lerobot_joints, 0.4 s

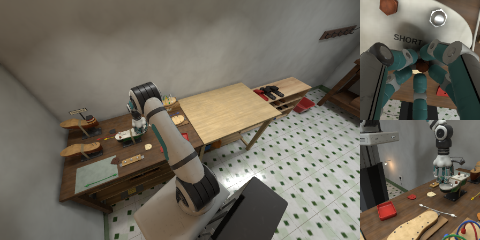R joints 8 58 80 1 42 141, 677 -78 130, 0 1 -100, -86 -51 -1, 22, tips 0 -19 146, 18 -12 147, 11 15 147, -11 15 147, -18 -5 146. Torso joints 834. Base. Camera 1 135 978, 49 -45 -75, -68 -74 0
{"j1.pos": 7.6, "j2.pos": 57.7, "j3.pos": 80.1, "j4.pos": 0.8, "j5.pos": 41.9, "j6.pos": 140.9, "grip.pos": 14, "thumb_x.pos": 0.0, "thumb_y.pos": -18.6, "thumb_z.pos": 146.4, "index_x.pos": 18.2, "index_y.pos": -11.5, "index_z.pos": 147.1, "middle_x.pos": 11.2, "middle_y.pos": 15.5, "middle_z.pos": 147.0, "ring_x.pos": -10.9, "ring_y.pos": 15.0, "ring_z.pos": 147.0, "little_x.pos": -17.7, "little_y.pos": -5.4, "little_z.pos": 146.2, "t1.pos": 833.7, "forward.pos": 0.0, "left.pos": 0.0, "turn_left.pos": 0.0}

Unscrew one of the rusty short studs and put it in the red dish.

{"j1.pos": 7.6, "j2.pos": 58.4, "j3.pos": 79.5, "j4.pos": 0.4, "j5.pos": 42.5, "j6.pos": 165.9, "grip.pos": 7, "thumb_x.pos": 0.0, "thumb_y.pos": -13.6, "thumb_z.pos": 146.4, "index_x.pos": 13.9, "index_y.pos": -4.5, "index_z.pos": 147.1, "middle_x.pos": 8.1, "middle_y.pos": 11.3, "middle_z.pos": 146.3, "ring_x.pos": -7.9, "ring_y.pos": 11.0, "ring_z.pos": 146.4, "little_x.pos": -14.2, "little_y.pos": -4.4, "little_z.pos": 146.2, "t1.pos": 833.5, "forward.pos": -0.1, "left.pos": -0.1, "turn_left.pos": 0.0}
